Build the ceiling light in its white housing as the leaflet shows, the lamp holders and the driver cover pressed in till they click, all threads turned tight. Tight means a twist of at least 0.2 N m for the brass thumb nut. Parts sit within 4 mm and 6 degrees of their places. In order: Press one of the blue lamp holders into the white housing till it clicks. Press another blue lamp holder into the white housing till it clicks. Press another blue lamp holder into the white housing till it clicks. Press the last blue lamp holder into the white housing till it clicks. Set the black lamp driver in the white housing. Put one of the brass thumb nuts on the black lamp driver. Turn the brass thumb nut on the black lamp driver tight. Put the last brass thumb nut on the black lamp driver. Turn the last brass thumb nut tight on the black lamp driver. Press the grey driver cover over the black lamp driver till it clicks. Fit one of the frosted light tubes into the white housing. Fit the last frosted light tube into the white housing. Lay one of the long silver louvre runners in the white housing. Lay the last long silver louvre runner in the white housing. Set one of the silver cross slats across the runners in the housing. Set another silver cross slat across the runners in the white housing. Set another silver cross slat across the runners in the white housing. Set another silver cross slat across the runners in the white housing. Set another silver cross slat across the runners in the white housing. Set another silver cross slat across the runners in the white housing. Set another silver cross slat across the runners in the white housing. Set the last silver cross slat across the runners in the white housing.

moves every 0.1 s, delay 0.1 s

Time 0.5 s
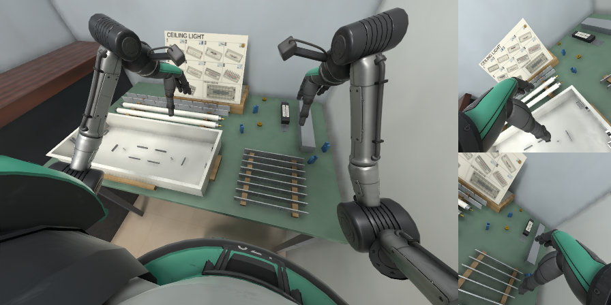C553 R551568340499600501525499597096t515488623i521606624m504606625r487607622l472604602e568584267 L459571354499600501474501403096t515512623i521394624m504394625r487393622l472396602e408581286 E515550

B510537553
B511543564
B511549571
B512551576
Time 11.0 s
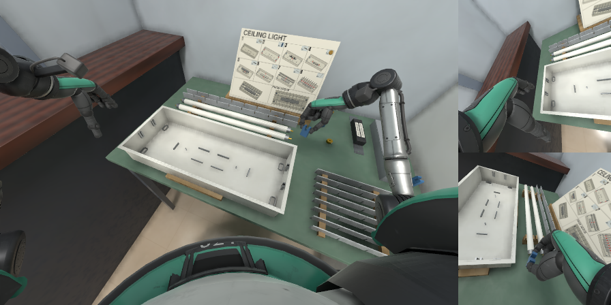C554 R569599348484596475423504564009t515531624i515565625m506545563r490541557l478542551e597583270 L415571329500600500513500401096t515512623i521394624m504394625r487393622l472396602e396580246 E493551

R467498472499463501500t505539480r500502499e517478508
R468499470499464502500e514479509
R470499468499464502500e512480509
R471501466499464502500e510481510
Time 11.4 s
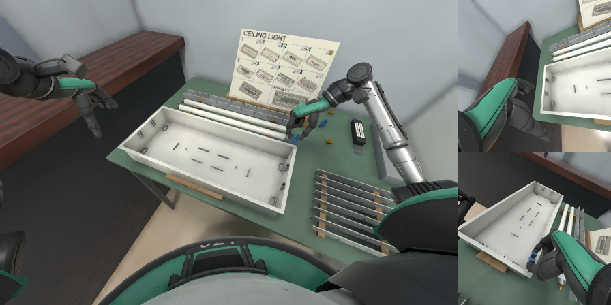C554 R556598336500595470402505517009t515531624i515565625m506545563r490543556l478542551e603575274 L415572329500600501513501401096t515512623i521394624m504394625r487393622l472396602e396581246 E493551

R473502465499464502500e507482511
R475502464500464502500e504483512
R477503463500463502500e501485513
R480504462499463502500e499486514
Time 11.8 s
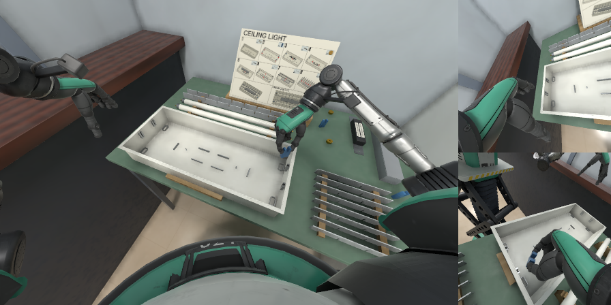C554 R546599321514596474406504465009t515531624i515565625m506545563r490543556l478542551e605568278 L415572329500600500513500401096t515512623i521394624m504394625r487393622l472396602e396580246 E493551

R482505463498464502500e497486515
R484507464498464502500e494487516
R487511466498466501500e492490516
R490517470498470500500e491493514
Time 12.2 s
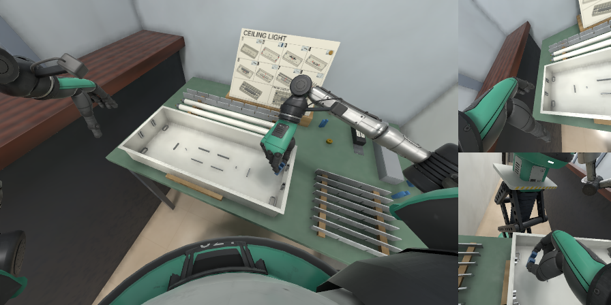C554 R539602306524595483437502423009t515531624i515565625m506545563r490543556l478542551e603562285 L415572329500600501513501401096t515512623i521394624m504394625r487393622l472396602e396580246 E493551

R494523476498477500500e492495511
R498529484498486501500e494500505
R501532490499493501500
R503531494
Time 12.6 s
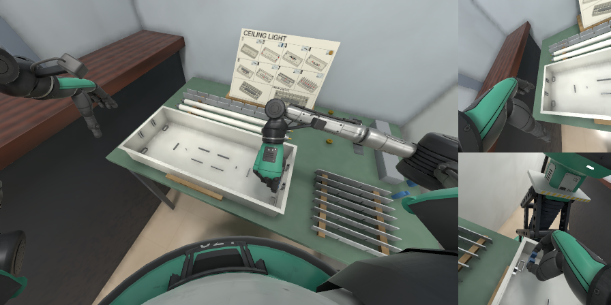C554 R537613298529595488461500408009t515531624i515565625m506545563r490543556l478542551e601562287 L415572329500600501513501401096t515512623i521394624m504394625r487393622l472396602e396580246 E493551

R503525496
R503517498500500500500
R501510498
hold
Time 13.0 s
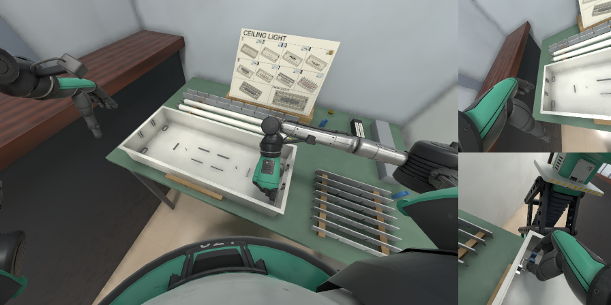C554 R538622297529595488462500407009t515531624i515565625m506545563r490543556l478542551e600565286 L415572329500600500513501401096t515512623i521394624m504394625r487393622l472396602e396580246 E493551

hold
hold
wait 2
R501501500
R502503499
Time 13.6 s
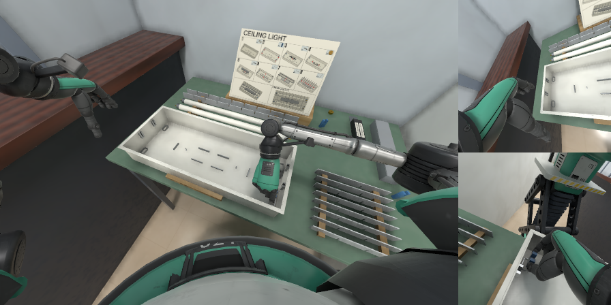C554 R538622296529595488462500407009t515531624i515565625m506545563r490543556l478542551e600565286 L415572329500600501513501401096t515512623i521394624m504394625r487393622l472396602e396580246 E493551

R503505498501501500500
R503507498
R503508498500501500500
R502509499500501500500
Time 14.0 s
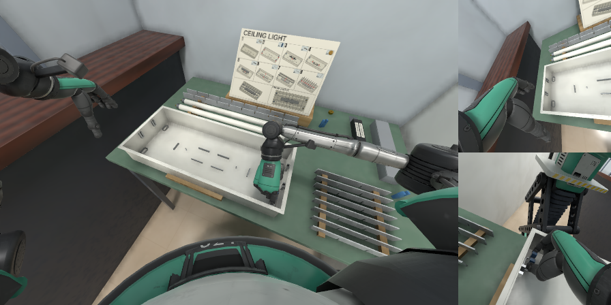C554 R539625296529595489462501408009t515531624i515565625m506545563r490543556l478542551e601565284 L415572329500600501513501401096t515512623i521394624m504394625r487393622l472396602e396580246 E493551

R501508500
R500507500
R500505500
R500503499
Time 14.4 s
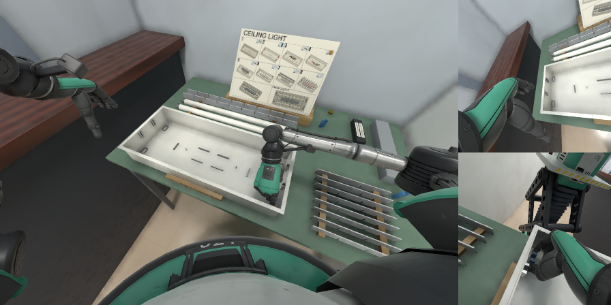C554 R540628296529595489461501408009t515531624i515565625m506545563r490543556l478542551e601566284 L415572329500600500513501401096t515512623i521394624m504394625r487393622l472396602e396580246 E493551

hold
R500500500
hold
hold
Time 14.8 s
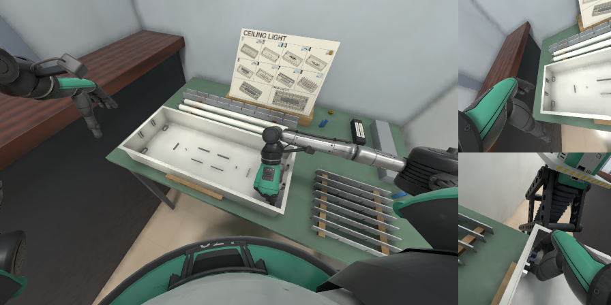C554 R540629296529595489461501408009t515531624i515565625m506545563r490543556l478542551e601566284 L415572329500600501513501401096t515512623i521394624m504394625r487393622l472396602e396580246 E493551

R500501500
R500502500
R500505500
R500507500
R501509500
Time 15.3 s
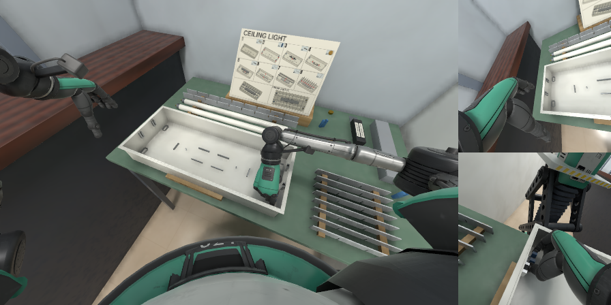C554 R540629296528595489461501408009t516531624i515565625m506545563r490543556l478542551e601567284 L415572329500600501513501401096t515512623i521394624m504394625r487393622l472396602e396580246 E493551

R501511499
R501512500
hold
R502512499
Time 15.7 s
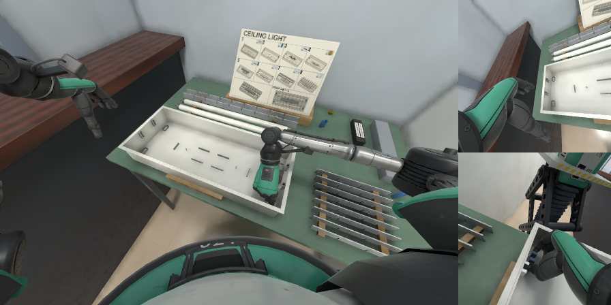C554 R539630296529595489461501408009t517531624i516565625m506545563r490543556l478542551e600567285 L415572329500600501513501401096t515512623i521394624m504394625r487393622l472396602e396581247 E493551

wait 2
R502509500
R502507500
R502504500
R502500500
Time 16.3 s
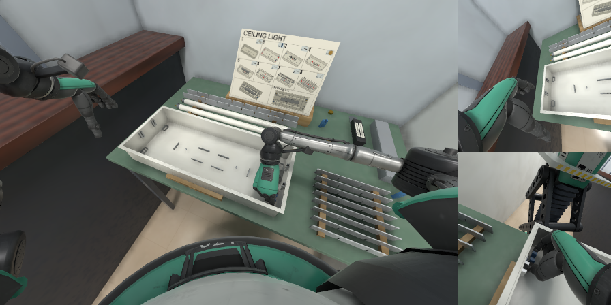C554 R540630296529595489461501408009t516531624i516565624m506545563r490543556l478542551e601567284 L415572329500600501513501401096t515512623i521394624m504394625r487393622l472396602e396580247 E493551

R501498500
R501498500
R500498500t505540479i508460479
R500498500
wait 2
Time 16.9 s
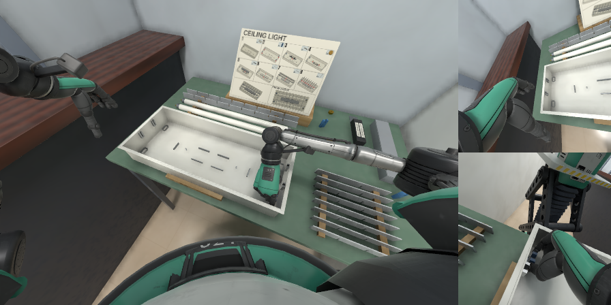C554 R540629296528595488461501408009t515531624i515565625m506545563r490543556l478542551e601567284 L415571329500600501513501401096t515512623i521394624m504394625r487393622l472396602e396580246 E493551

R500499500t503522492i504478492
R500500500t501500500i500499500
Rt500499500i500501500
Rt500499500i500501500
Rt500499500i500501500
Rt500498500i500502500
Rt500492500i500506500m500499504r500498504l500499503
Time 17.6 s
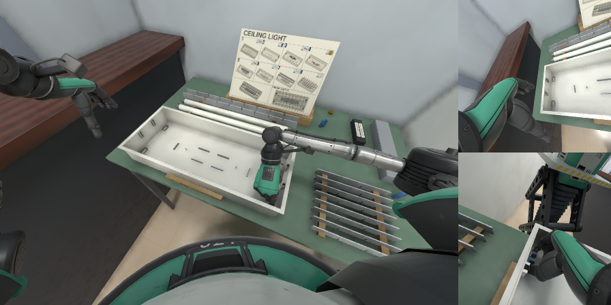C554 R540629296529595489461501408013t515528624i515568625m506545563r490543556l478542551e601567284 L415572329500600501513501401096t515512623i521394624m504394625r487393622l472396602e396580246 E493551

Rt500493500i500506500m500499506
Ri500504500m500500506r500498507l501498506
Rt500499500i500499500m500500506r500500504l500499503
Rt500498500i500500501m500500505r500500504l501498503
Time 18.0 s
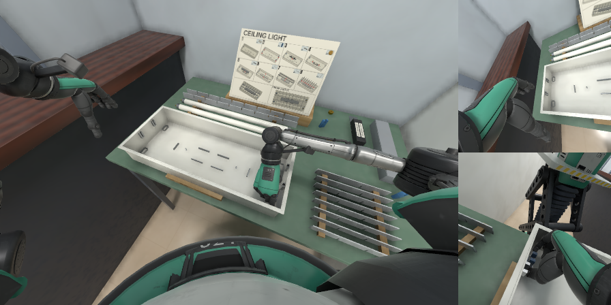C554 R540629296529595489461501408023t515522624i515574625m506544569r490541561l478540555e601567284 L415572329500600501513501401096t515512623i521394624m504394625r487393622l472396602e396580246 E493551

R499496500m500499504l501499503
R497491501i500501500m500500502r500500502
R495483502m500500501r500500502
R493475504l500500501
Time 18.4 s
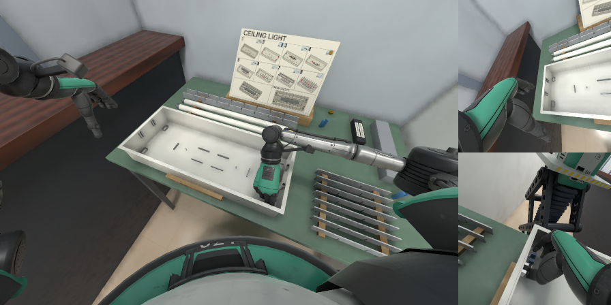C554 R539627296529595489461501408024t515520624i515574626m506543574r490541565l479539559e601566285 L415572329500600501513501401096t515512623i521394624m504394625r487393622l472396602e396580246 E493551

R491467506500502500500r500499501
R491463508500505500500e499488509
R499468510501512499500
R509476510501521498500
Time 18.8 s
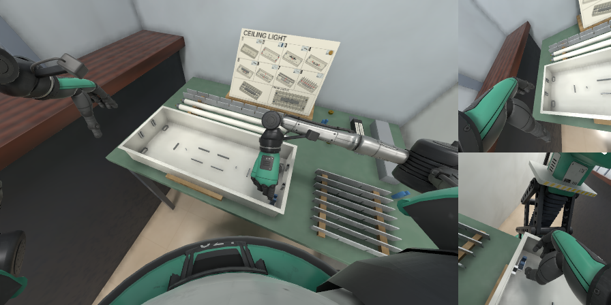C554 R536613299528595488456501410024t515520624i515574625m506544574r490540566l479539559e602561287 L415572329500600500513501401096t515512623i521394624m504394625r487393622l472396602e396580246 E493551

R519486509501529497500
R525492509501535497500
R528496509502537496500
R528497509502537496500
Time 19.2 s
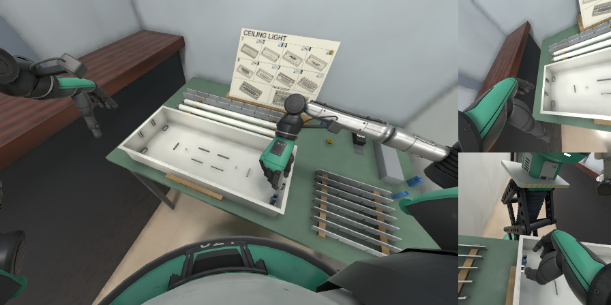C554 R543607302524595478422505437024t515520624i515574625m506544574r490540566l479539559e614554277 L415571329500600501513501401096t515512623i521394624m504394625r487393622l472396602e396580246 E493551

R528497508502537496500
R529497508502537497500
R530497508502537497500
R531498508502537496500
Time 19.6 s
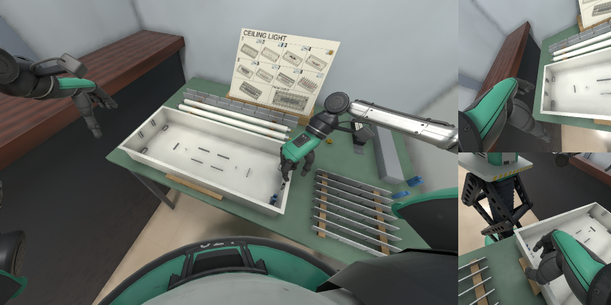C554 R555606306515594470402511486024t515520624i515574625m506544574r490540566l479539559e624541262 L415572329500600500513500401096t515512623i521394624m504394625r487393622l472396602e396580246 E493551

R532498508502537496500
R532499507503537496500
R534499506503537497500
R535499504502537497500e501467465
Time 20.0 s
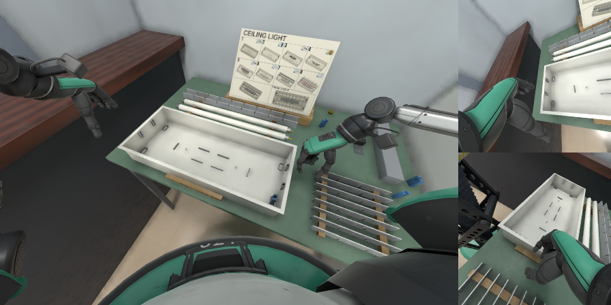C554 R568606309503595468409516539024t515520624i515574625m506544574r490540566l479539559e628525248 L415571329500600500513500401096t515512623i521394624m504394625r487393622l472396602e396580246 E493551

R537500504502537497500e498470468
R537500503503537498500
R540501501502537498500
R541501500502537498500
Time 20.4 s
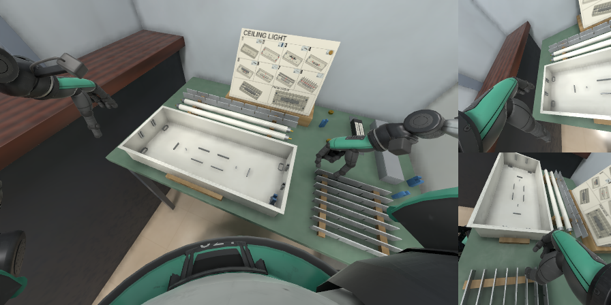C554 R583605311489596474443516581024t515520624i515574625m506544574r490540566l479539559e626513235 L415571329500600501513501401096t515512623i521394624m504394625r487393622l472396602e396580246 E493551

R544502499503537498500
R545503497503537499500
R547503494503537499500
R549504492503537499500
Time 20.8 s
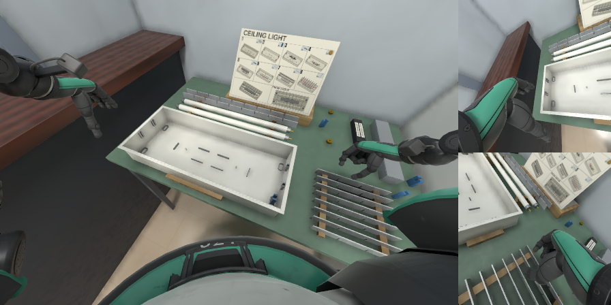C554 R601607311479597486493513599024t515520624i515574625m506544574r490540566l479539559e621502230 L415571329500600501513501401096t515512623i521394624m504394625r487393622l472396602e396580246 E493551

R550505489503537499500
R551506488503536500500
R551506486504536500500e482476543
R553507484504537499500e488488537
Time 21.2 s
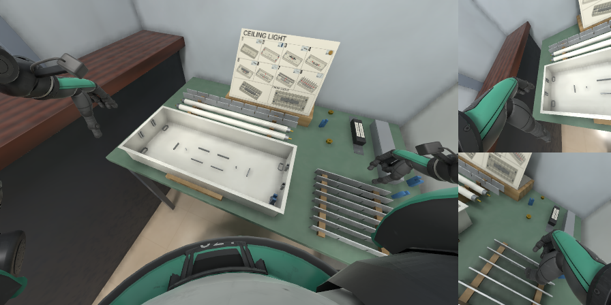C554 R622609307475597503544509589024t515520624i515574625m506544574r490540566l479539559e614488243 L415571329500600501513501401096t515512623i521394624m504394625r487393622l472396602e396580246 E493551

R553508481504537498500
R552509479504536498500
R549509478505534498500
R544509479505532498500
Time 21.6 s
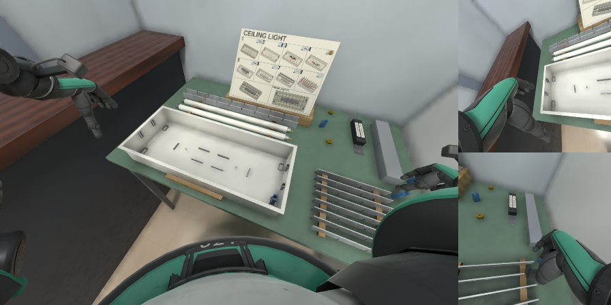C554 R644612301482596521583504555024t515520624i515574625m506544574r490540566l479539559e613489253 L415572329500600501513501401096t515512623i521394624m504394625r487393622l472396602e396580246 E493551

R532508484503525498500
R521506489502516498500e499507519
R509503495501508499500
R503501498
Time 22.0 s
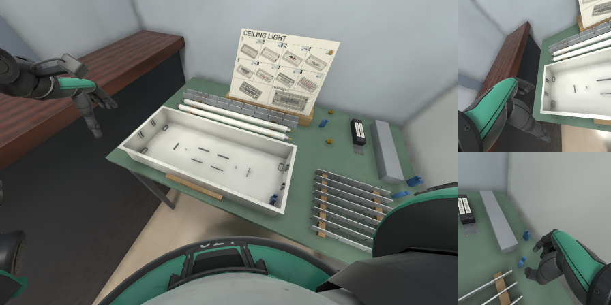C554 R656615295492595530596500527024t515520624i515574625m506544574r490540566l479539559e613492259 L415572329500600501513501401096t515512623i521394624m504394625r487393622l472396602e396580246 E493551

hold
hold
hold
hold
hold
